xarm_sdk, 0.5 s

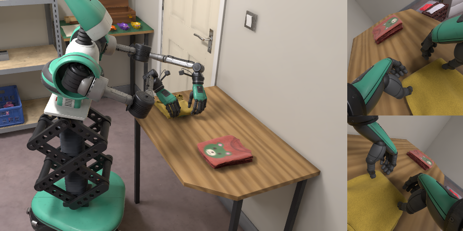R 488 67 798, 21 5 -98, 68 -73 11, 40, tips 15 19 125, 21 74 125, 4 75 126, -13 75 122, -28 76 109. L 588 108 795, -25 8 -97, -29 94 15, 40, tips 15 -19 124, 21 -74 125, 4 -74 125, -12 -75 122, -27 -77 109. Base. Camera 346 -1649 1799, 7 86 -51, 100 -5 5
right.set_servo_cartesian([487.7, 67.2, 798.0, 173.6, -10.6, 44.0])
right.set_gripper_position(355)
right.move_thumb(15.1, 19.2, 124.7)
right.move_index(20.8, 73.8, 125.0)
right.move_middle(3.8, 74.7, 125.7)
right.move_ring(-12.7, 74.6, 121.7)
right.move_little(-27.7, 76.4, 109.3)
left.set_servo_cartesian([588.0, 108.5, 794.6, 171.1, -12.1, -160.8])
left.set_gripper_position(355)
left.move_thumb(14.8, -19.1, 124.2)
left.move_index(20.9, -74.3, 125.2)
left.move_middle(3.9, -74.2, 125.0)
left.move_ring(-12.2, -74.6, 121.6)
left.move_little(-27.3, -76.5, 109.5)
base.move(0.0, 0.0, 0.0)

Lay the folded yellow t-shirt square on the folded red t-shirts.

right.set_servo_cartesian([487.7, 65.6, 783.1, 174.7, -12.2, 43.8])
right.move_thumb(15.1, 19.6, 124.5)
right.move_index(20.7, 74.3, 124.7)
right.move_middle(3.8, 74.8, 125.6)
right.move_ring(-12.6, 74.2, 121.6)
right.move_little(-27.7, 76.1, 109.3)
left.set_servo_cartesian([589.6, 107.0, 779.3, 170.4, -12.5, -160.6])
left.set_gripper_position(356)
left.move_thumb(14.8, -19.4, 124.2)
left.move_middle(4.1, -73.8, 125.1)
left.move_ring(-12.2, -74.7, 121.6)
left.move_little(-27.2, -76.3, 109.4)
base.move(0.0, 0.1, 0.0)
